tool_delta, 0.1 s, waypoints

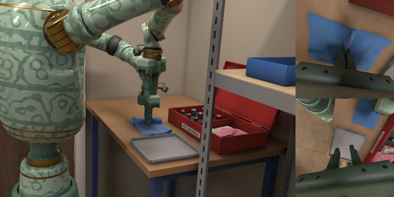R 21 259 1090, 0 100 0, 60 1 80, 28. L 20 430 1279, 0 100 0, 43 0 -90, 4. Base. Camera 449, 1 25 97, 100 -5 0

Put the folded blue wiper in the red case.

R500500500499499501500 L500500493500499500502 B500500500
